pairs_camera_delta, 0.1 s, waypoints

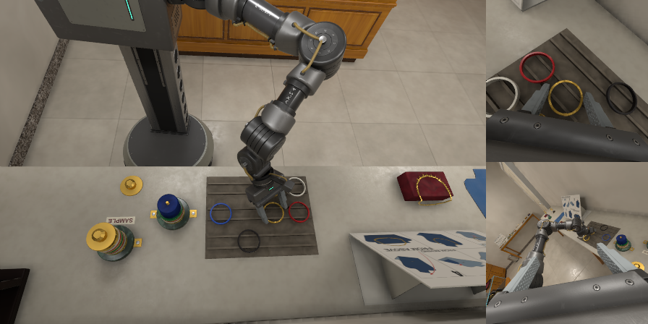R -309 -327 414, 83 46 33, -47 88 -5, 110. L 95 150 769, 30 80 52, -79 52 -34, 66. Base. Camera 765, 9 -45 -89

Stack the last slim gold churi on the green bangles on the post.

R: position x=+0 y=+0 z=+0 | L: position x=-4 y=-5 z=-9 rotation rx=-0.1 ry=+0.2 rz=+1.3 grip=-4 | base forward=+0 left=+0 turn_left=+0.0
